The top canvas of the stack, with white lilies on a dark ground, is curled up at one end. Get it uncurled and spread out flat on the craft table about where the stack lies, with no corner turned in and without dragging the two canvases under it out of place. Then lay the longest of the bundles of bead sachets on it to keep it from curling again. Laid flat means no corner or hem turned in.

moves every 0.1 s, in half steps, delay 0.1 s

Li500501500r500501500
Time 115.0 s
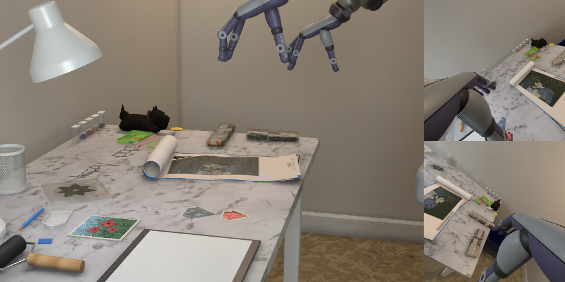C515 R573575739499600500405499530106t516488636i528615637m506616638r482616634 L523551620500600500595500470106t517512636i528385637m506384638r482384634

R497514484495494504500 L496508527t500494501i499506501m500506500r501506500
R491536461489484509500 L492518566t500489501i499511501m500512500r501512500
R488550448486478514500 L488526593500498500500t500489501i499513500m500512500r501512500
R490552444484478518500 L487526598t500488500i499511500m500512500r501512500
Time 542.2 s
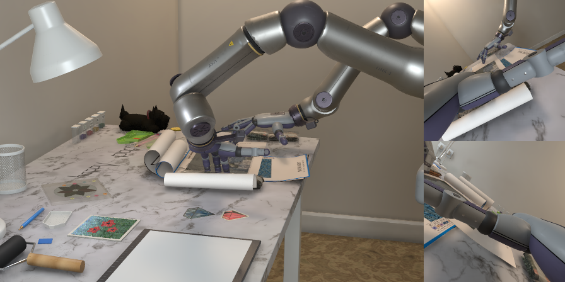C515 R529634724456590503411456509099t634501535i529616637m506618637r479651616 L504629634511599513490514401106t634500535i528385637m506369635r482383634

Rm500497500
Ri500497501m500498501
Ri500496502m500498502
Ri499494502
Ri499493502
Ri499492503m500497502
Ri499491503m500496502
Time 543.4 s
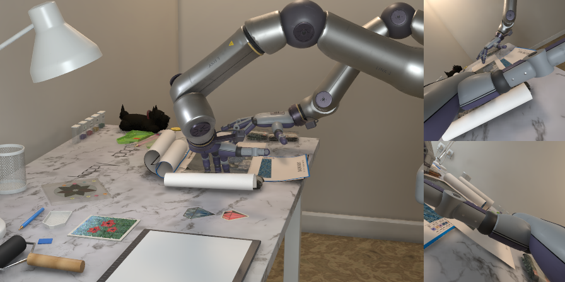C515 R529634724456590504411455509097t634501535i528613638m506615639r479651616 L504629634511599513490514401106t634500535i528385637m506369635r482383634

Ri500501500m500498498
Ri500502499m500499498
Rm500499500
Ri500501500
Ri500498501m500498502
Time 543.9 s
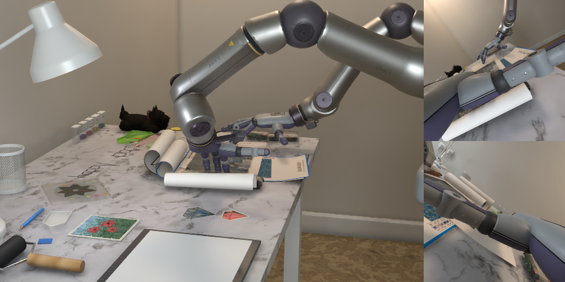C515 R529634724456590503411456509100t634501535i529617636m505618637r479651616 L504629634511599513490514401106t634500535i528385637m505369635r482383634

Ri500496502
Ri499494502m500495503
Ri499492502m500493503
Ri499494502m500491503
Ri500498501m500491503
Ri500500501m500491501
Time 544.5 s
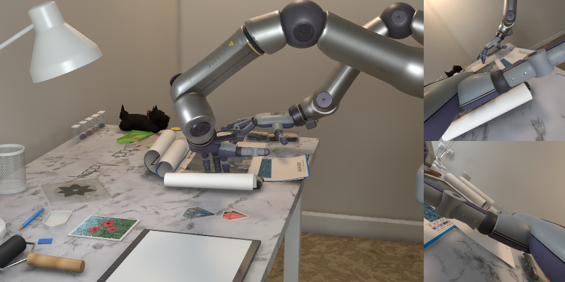C515 R529634724456590504411455509098t634501535i528614637m506616639r479651616 L504629634511599513490514401106t634500535i528385637m506369635r482383634

Ri500501500
Rm500494500
Rm500495499
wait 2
Ri500498501m500493501
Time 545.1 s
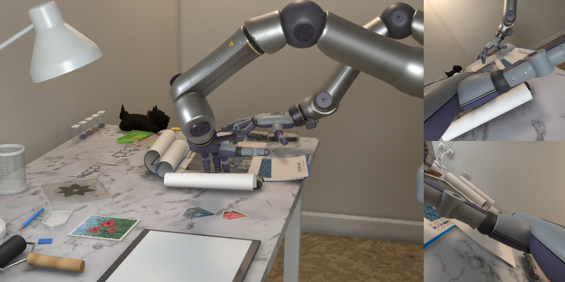C515 R529634724456590503411456509099t634501535i529616637m505617637r479651616 L504629634511599513490514401106t634500535i528385637m505369635r482383634

Rm500492502
Ri500496501m500491502
Rm500490503
Ri499495502m500489503
Ri500498501
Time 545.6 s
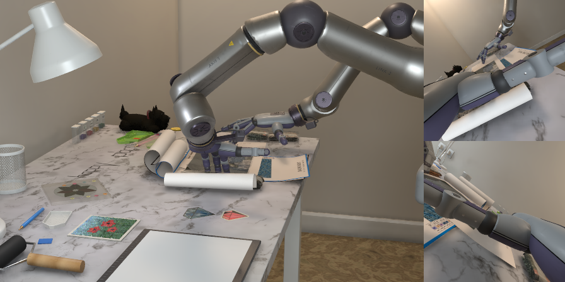C515 R529634724456590503411456509098t634501535i528615637m506616638r479651616 L504629634511599513490514401106t634500535i528385637m505369635r482383634

Ri500499500
Ri500501500m500491501
Rm500492501
Rm500492500
Rm500493500
Rm500494499
hold
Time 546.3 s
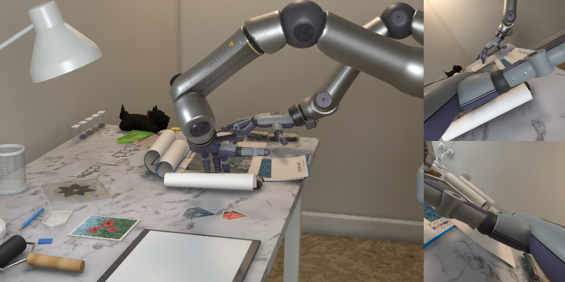C515 R529634724456590504411456509098t634501535i528616637m506616638r479651616 L504629634511599513490514401106t634500535i528385637m505369635r482383634

Rm500493500
Rm500494501
Ri500498501m500498502
Ri500497501m500499501
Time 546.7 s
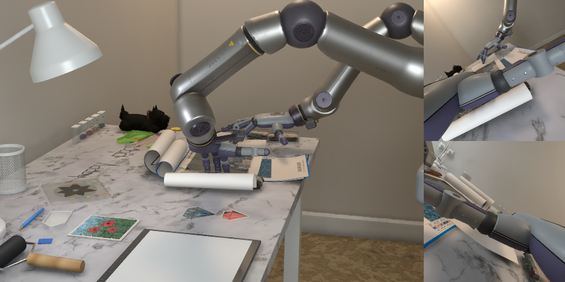C515 R529634724456590503411456509099t634501535i529616637m506616637r479651616 L504629634511599513490514401106t634500535i528385637m505369635r482383634

Ri500496502m500498502
Ri500498501m500497502
Rm500495503
Rm500494502
Rm500492502
Ri500499500m500492500
Rm500492500
hold
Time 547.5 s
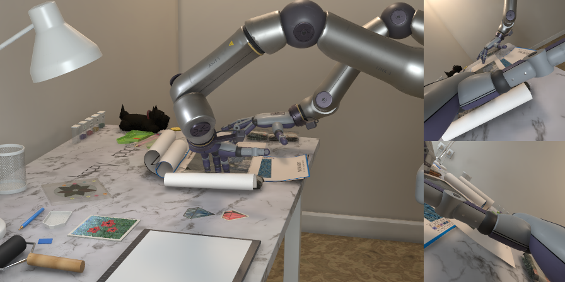C515 R529634724456590504411456509098t634501535i528616637m506617638r479651616 L504629634511599513490514401106t634500535i528385637m506369635r482383634

Rm500491500
hold
Rm500490501
Ri500498501
Rm500491503
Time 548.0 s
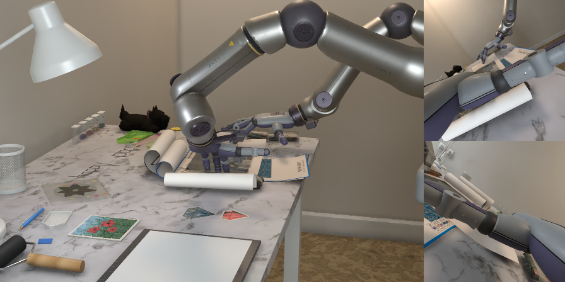C515 R529634724456590503411456509098t634501535i528615637m505616637r479651616 L504629634511599513490514401106t634500535i528385637m505369635r482383634

Ri500497501
Rm500492503
Ri500499500
Ri500501500m500493502
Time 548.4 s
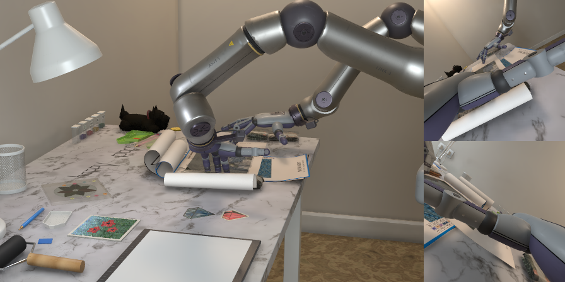C515 R529634724456590504411455508097t634501535i528614637m506615639r479651616 L504629634511599513490514401106t634500535i528385637m506369635r482383634

Rm500494501
Rm500494500
Rm500495499
hold
hold
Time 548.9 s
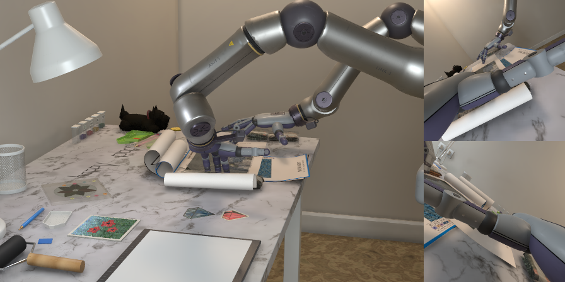C515 R529634724456590503411456509099t634501535i529616637m505616637r479651616 L504629634511599513490514401106t634500535i528385637m505369635r482383634

hold
Rm500493502
hold
Rm500492503
hold
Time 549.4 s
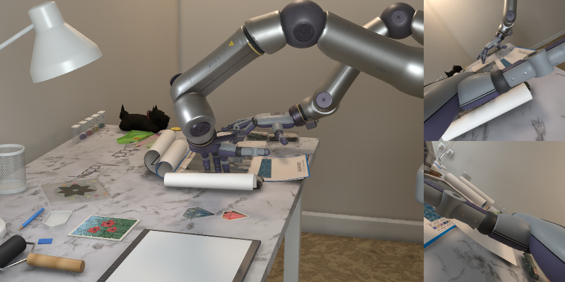C515 R529634724456590503411456509098t634501535i529616637m506616638r479651616 L504629634511599513490514401106t634500535i528385637m506369635r482383634

Rm500491503
hold
Rm500492501
hold
Rm500493499
Rm500494499
hold
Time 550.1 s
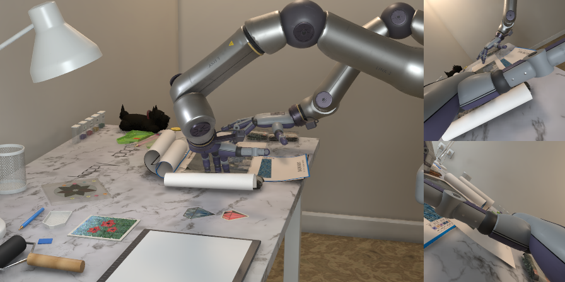C515 R529634724456590504411456509098t634501535i529616637m506616637r479651616 L504629634511599513490514401106t634500535i528385637m505369635r482383634

hold
Rm500495502
Rm500498501
Rm500499501 L496500493
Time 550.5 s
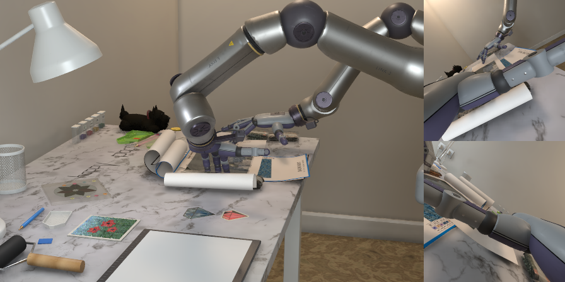C515 R529634724456590503411456509099t634501535i529616637m506616637r479651616 L504629634511599513490514401106t634500535i528385637m505369635r482383634

Rm500498502 L494502479500498500500
Rm500497502 L490502469
Rm500496503 L489502468500498500500
Rm500494503 L488502466500496500500
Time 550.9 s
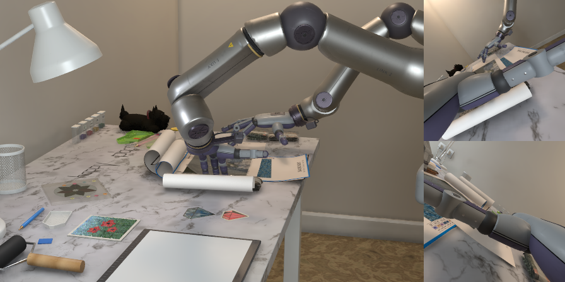C515 R529634724456590503411456509100t634501535i529617637m505618638r479651616 L503629629511599513491514401106t634500535i528385637m505369635r482383634

Rm500492502 L489502468
Rm500490501 L489502468
Rm500492500 L490500469500498500500
L489500468
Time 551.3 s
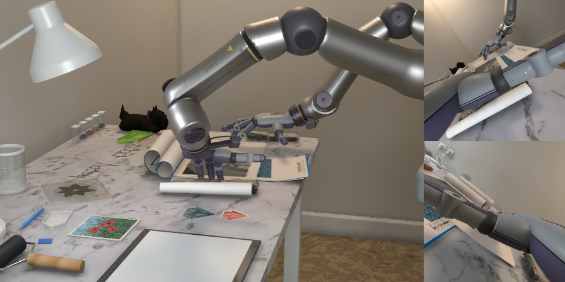C515 R529634724456590504411456508099t634501535i528616637m505617638r479651616 L500629622511599513493514401106t634500535i528384637m505369635r482383634

Rm500493500 L488500466500496500500
Rm500492500 L493502475
Rm500491500 L495500488
Rm500490501
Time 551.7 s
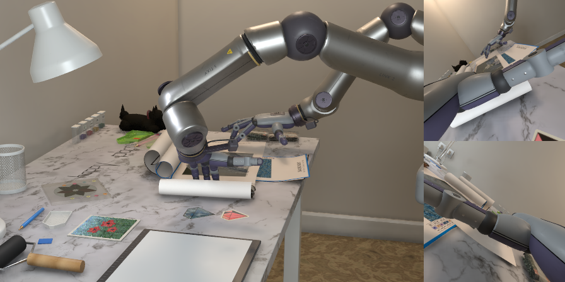C515 R529634724456590503411456508099t634501535i529616637m505617637r479651616 L499629617511598514495514401106t634500535i528384637m506369635r482383634

Rm500489502
Rm500488503
Rm500489503
hold
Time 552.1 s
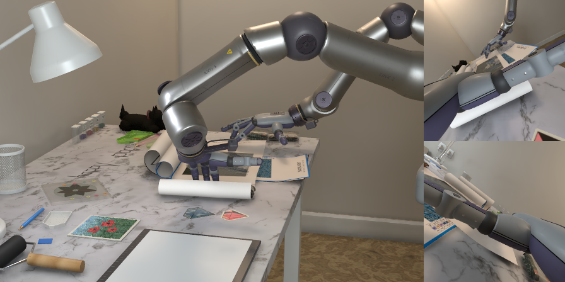C515 R529634724456590503411456508098t634501535i528616637m505616638r479651616 L499629617511599513495514401106t634500535i528384637m505369635r482383634

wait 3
Rm500490501
hold
Rm500490500
Rm500491500
hold
hold
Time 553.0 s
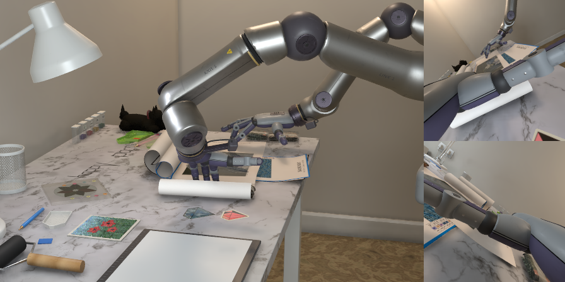C515 R529634724456590503411456508098t634501535i528616637m506615637r479651616 L499629617511599513495514401106t634500535i528384637m506369635r482383634

Rm500492501
Rm500492502
hold
Rm500492503
hold
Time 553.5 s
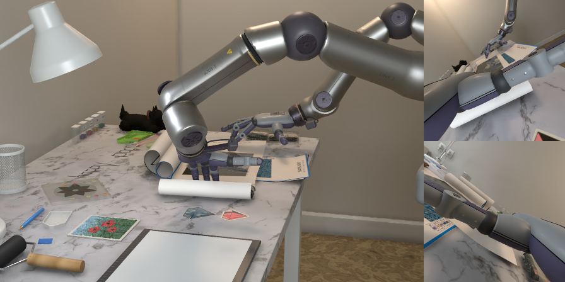C515 R529634724456590503411456508098t634501535i529616637m505616638r479651616 L499629617511599513495514401106t634500535i528384637m506369635r482383634

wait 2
Rm500492501
hold
Rm500492500
Rm500493500
Rm500493499
Rm500493500
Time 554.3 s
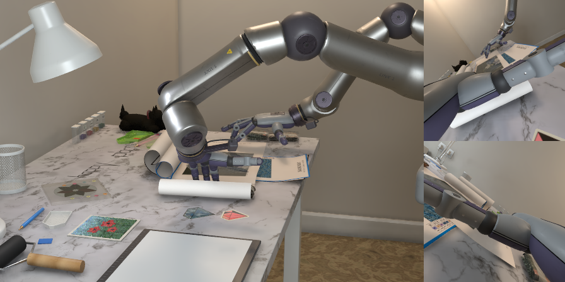C515 R529634724456590504411456508098t634501535i528616637m505616638r479651616 L499629617511599513495514401106t634500535i528384637m505369635r482383634

hold
Rm500495502
Rm500497502
Rm500497503
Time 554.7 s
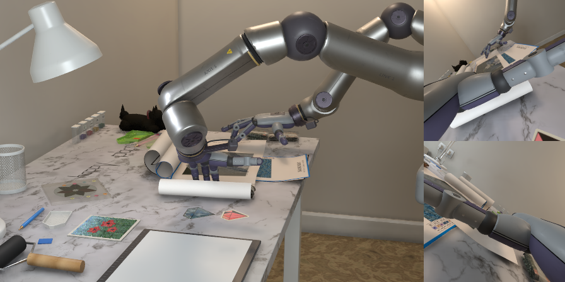C515 R529634724456590503411456508099t634501535i529616637m505616637r479651616 L499629617511599513495514401106t634500535i528384637m505369635r482383634

Rm500496503
Rm500495503
Rm500493502
Rm500491501
Rm500493500
Rm500494500
Rm500494499
hold
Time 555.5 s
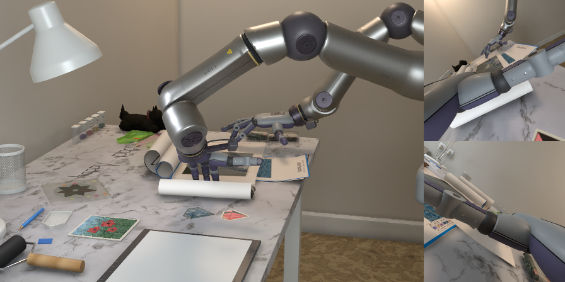C515 R529634724456590504411456509099t634501535i529616637m505617638r479651616 L499629617511599513495514401106t634500535i528384637m505369635r482383634

Rm500492500
hold
Rm500497502
Rm500496502
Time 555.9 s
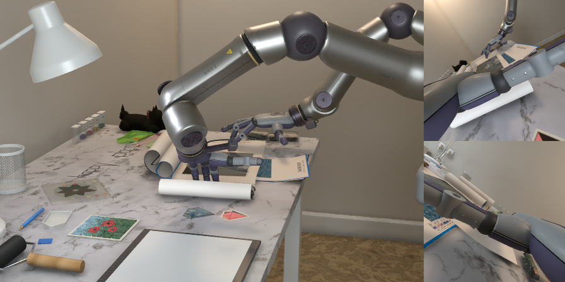C515 R529634724456590503411456509099t634501535i529617637m506617637r479651616 L499629617511599513495514401106t634500535i528384637m506369635r482383634

Rm500495503
Rm500493503
Rm500491503
Rm500490502
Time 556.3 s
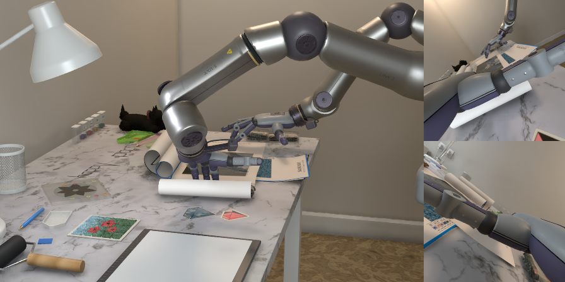C515 R529634724456590503411456509099t634501535i529616637m506617638r479651616 L499629617511599513495514401106t634500535i528384637m505369635r482383634

Rm500489501
hold
Rm500491500
hold
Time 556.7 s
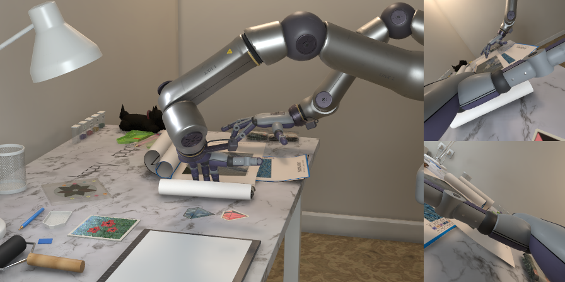C515 R529634724456590504411456508098t634501535i528616637m505616638r479651616 L499629617511599513495514401106t634500535i528384637m506369635r482383634

hold
Rm500491500
hold
Rm500490501
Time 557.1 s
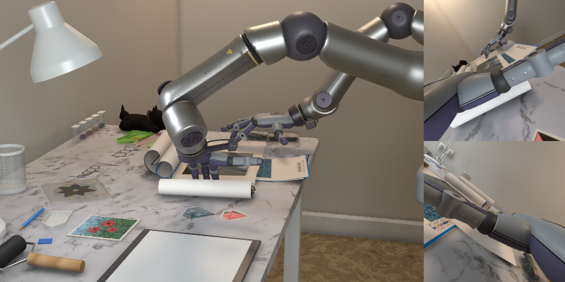C515 R529634724456590503411456508098t634501535i529616637m506616637r479651616 L499629617511599513495514401106t634500535i528384637m505369635r482383634

Rm500490502
Rm500490503
Rm500491503
Rm500492503
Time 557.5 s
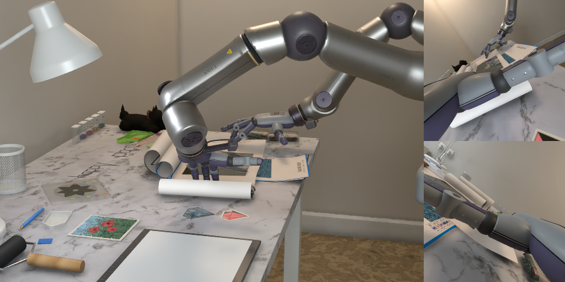C515 R529634724456590503411456508098t634501535i528616637m506616638r479651616 L499629617511599513495514401106t634500535i528384637m506369635r482383634

hold
Rm500493502
Rm500493501
Rm500493500
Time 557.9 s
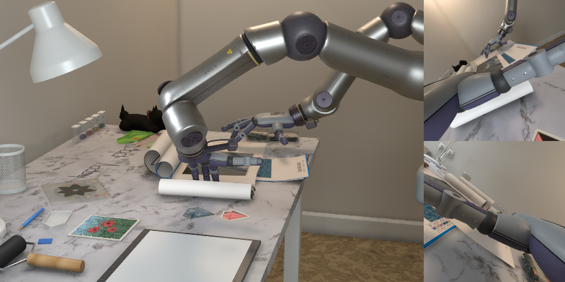C515 R529634724456590504411455508098t634501535i528615637m506616639r479651616 L499629617511599513495514401106t634500535i528384637m506369635r482383634

hold
Rm500494499
Rm500493500
hold
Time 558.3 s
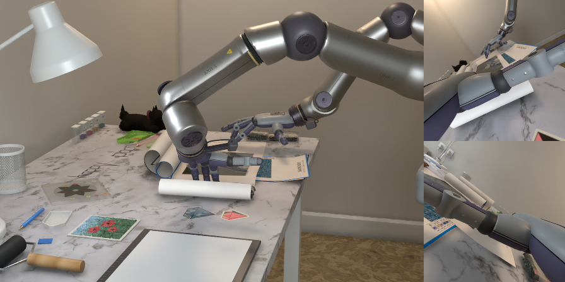C515 R529634724456590503411456508099t634501535i529616637m505616637r479651616 L499629617511599513495514401106t634500535i528384637m505369635r482383634

Rm500494501
Rm500494502
Rm500494503
hold
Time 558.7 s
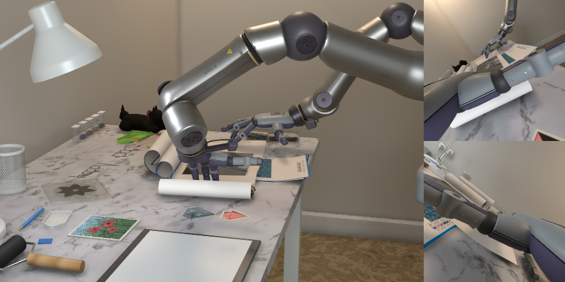C515 R529634724456590503411456509099t634501535i529616637m506616637r479651616 L499629617511599513495514401106t634500535i528384637m505369635r482383634

Rm500493503
hold
Rm500492502 L498500494
Rm500493501 L493500482
Rm500493500 L491502474500502500500
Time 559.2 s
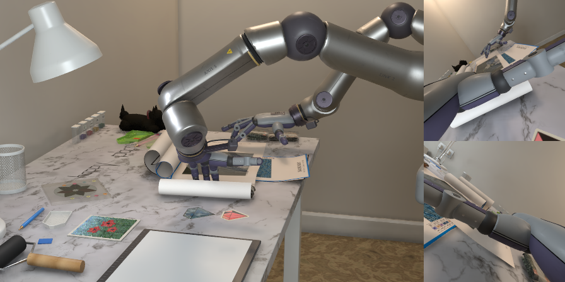C515 R529634724456589504411455508098t634501535i528615637m505616639r479651616 L498629616511599513495514401106t634500535i528384637m505369635r482383634

Rm500494499 L490502469
Rm500495499 L490502469
L492500471
L491500474
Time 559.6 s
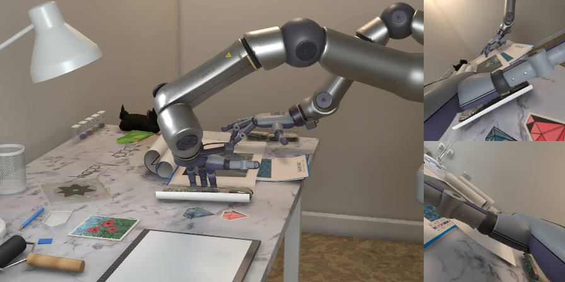C515 R529634724456590503411456508099t634501535i529616637m505616637r479651616 L496629609511598513494514401106t634500535i528384637m506369635r482383634

Rm500496501 L494500477
Rm500498501 L494502479
Rm500499501 L495500484
L497500490497502500500
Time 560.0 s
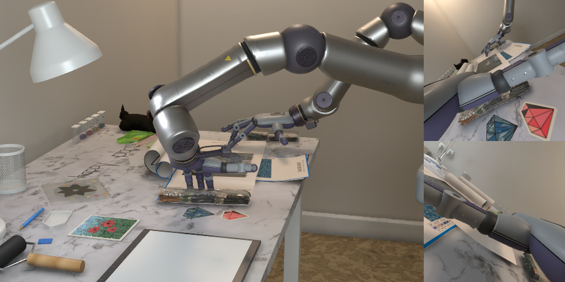C515 R529634724456590503411456509099t634501535i529617637m505617637r479651616 L495629605511598513494514401106t634500535i528384637m505369635r482383634

L498500494
Rm500495502 L499500498500500500500
Rm500494503 L500500500
Rm500492504
